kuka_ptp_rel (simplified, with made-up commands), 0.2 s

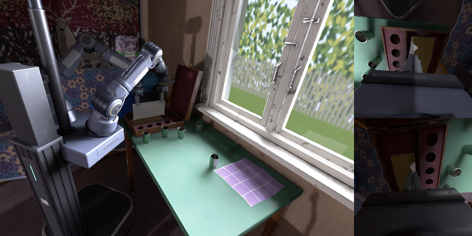R joints 6 46 8 74 -29 64 -128, 575 -244 188, 0 0 -100, -63 -78 0, 2. L joints -36 57 11 80 -27 61 21, 430 -126 189, 0 0 -100, 63 78 0, 2. Torso joints 547. Base. Camera -554 -781 669, 84 30 -45, 37 -93 6

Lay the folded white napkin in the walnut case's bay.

R: PTP_REL {A1 0.50, A2 0.60, A3 -0.19, A4 0.38, A5 -0.23, A6 -1.12, A7 -0.11}
R: GRIP(0.0)
L: PTP_REL {A1 -0.20, A2 1.15, A3 -0.28, A4 -0.16, A5 -0.19, A6 -0.97, A7 0.36}
L: GRIP(0.0)
